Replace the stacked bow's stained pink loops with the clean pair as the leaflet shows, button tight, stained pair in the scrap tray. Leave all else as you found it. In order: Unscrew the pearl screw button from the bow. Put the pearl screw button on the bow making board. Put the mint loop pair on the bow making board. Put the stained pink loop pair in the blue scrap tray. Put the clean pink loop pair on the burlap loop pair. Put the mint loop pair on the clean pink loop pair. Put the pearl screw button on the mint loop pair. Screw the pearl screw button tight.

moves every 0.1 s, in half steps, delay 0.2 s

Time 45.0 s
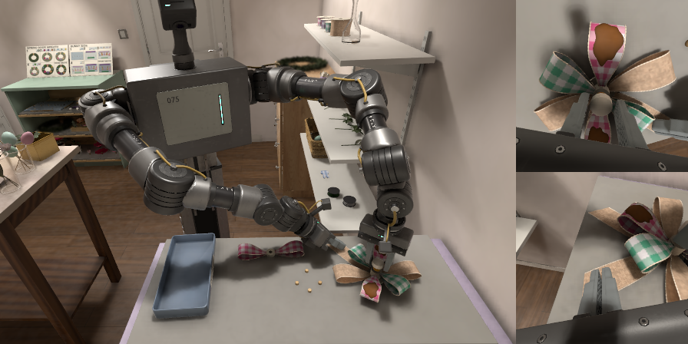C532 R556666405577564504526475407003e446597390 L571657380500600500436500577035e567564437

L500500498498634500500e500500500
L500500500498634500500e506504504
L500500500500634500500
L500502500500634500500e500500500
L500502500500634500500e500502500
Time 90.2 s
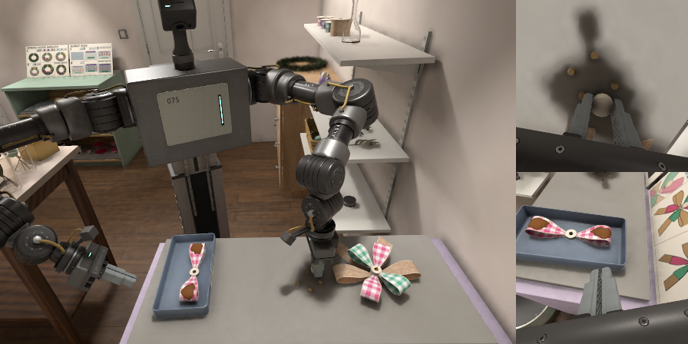C532 R421648367577564504526475407003e318575392 L532662383500600500493500600026e560567431

R640504542e612504422 L526446498502464500500
R646506544e628514426 L544468496500434500500e512480514
R646502544e638514434 L558484494500410500500e516484516
R646504544e644516444 L568496494500396500500e520500516
R646502544e652514454 L570498494500392500500e520508514
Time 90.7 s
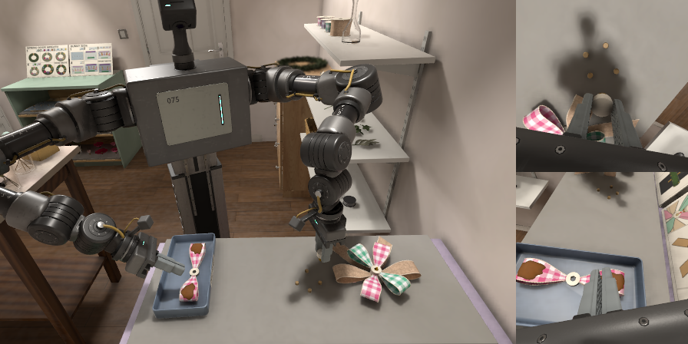C532 R455649377576564505526475407003e348578372 L538649383500600500463500593026e563558435

R646504544e656514466 L570502494500390500500e516504512
R646504544e660512480 L572500494500390498500
R646504544 L570498494500390498500e512508508
R646502544 L570500496500392500500e512510508
R646504544 L568500494500394500500e508510506
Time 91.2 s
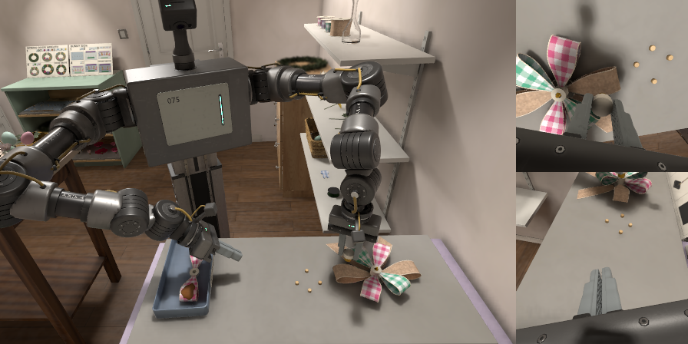C532 R489650387576564505526475407003e385580365 L555649381500600500404500529026e567560438

R646504542 L564500494500400500500e504510502
R648504544 L550500496500420498500e500508498
R644504542 L534500498500446498500e498500498
R634504540 L516498498500474500500
R616510534 L504498500500490500500
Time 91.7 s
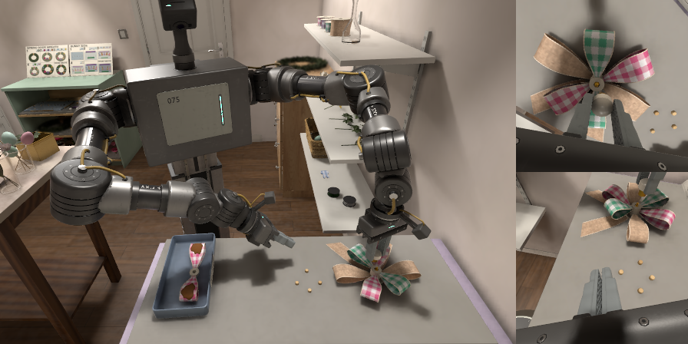C532 R521652397576564505526475407003e414583370 L569649380500600500410500456026e568562438

R596518524
R578530516 L498500500
R562546510
R550552506
R532548502
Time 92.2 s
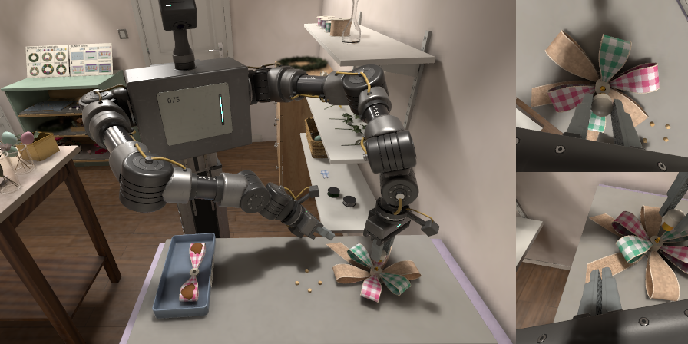C532 R550656405576564505526475407003e442590385 L571649380500600500416500445026e568561438

R516536498
R504526496
R498520498
R498514498
hold
